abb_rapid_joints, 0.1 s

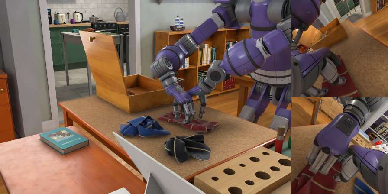R joints 78 11 -59 52 85 -72 -75, 535 10 811, 0 0 -100, -19 98 0, 44, tips 15 17 124, 21 76 125, 4 76 125, -13 76 122. L joints 105 27 -120 91 100 -22 -26, 461 -3 812, 0 0 -100, -19 98 0, 44, tips 15 -17 124, 21 -76 126, 4 -76 125, -13 -77 122. Torso joints 455. Base. Camera 1264 825 1239, -53 -79 -30, -83 56 -1
T_ROB_R: MoveAbsJ [77.9,10.9,-59.3,51.7,85.3,-72.4,-75.2], vmax, fine, tool0;
T_ROB_R: g_MoveTo 43.8;
T_ROB_R: Set_thumb [15.2,17.3,124.2];
T_ROB_R: Set_index [21.4,76.2,125.3];
T_ROB_R: Set_middle [3.9,76.1,125.3];
T_ROB_R: Set_ring [-12.8,76.2,122.0];
T_ROB_L: MoveAbsJ [105.3,27.4,-119.7,91.1,99.5,-21.6,-26.1], vmax, fine, tool0;
T_ROB_L: g_MoveTo 44.0;
T_ROB_L: Set_thumb [15.3,-17.3,124.3];
T_ROB_L: Set_index [20.7,-76.2,125.5];
T_ROB_L: Set_middle [3.8,-76.4,125.1];
T_ROB_L: Set_ring [-12.8,-76.6,121.6];
Set_torso [454.8];
Set_base [0.0,0.0,0.0];

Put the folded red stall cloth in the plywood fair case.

T_ROB_R: MoveAbsJ [77.5,10.1,-59.2,49.9,85.2,-71.7,-76.5], vmax, fine, tool0;
T_ROB_R: g_MoveTo 44.0;
T_ROB_R: Set_thumb [15.3,17.1,124.2];
T_ROB_R: Set_index [21.4,75.9,125.5];
T_ROB_R: Set_middle [3.9,76.2,125.2];
T_ROB_R: Set_ring [-12.8,76.4,122.0];
T_ROB_L: MoveAbsJ [104.1,27.2,-119.5,90.0,99.4,-21.3,-27.0], vmax, fine, tool0;
T_ROB_L: g_MoveTo 44.2;
T_ROB_L: Set_thumb [15.4,-17.0,124.3];
T_ROB_L: Set_middle [3.8,-76.5,125.0];
